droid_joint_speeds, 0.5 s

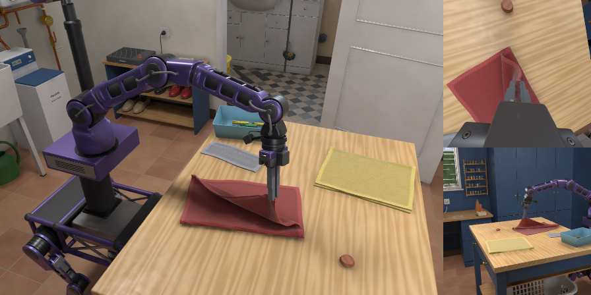R joints -2 55 -14 49 -3 68 18, 712 -109 973, 13 -26 -96, -40 -90 19, 8. Torso joints 87. Camera 837 -842 1626, -29 78 -56, 94 35 0

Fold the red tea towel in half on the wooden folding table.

[-0.34, 0.18, -0.01, -0.22, -0.25, 0.04, -0.21, 0.92, 0.000]
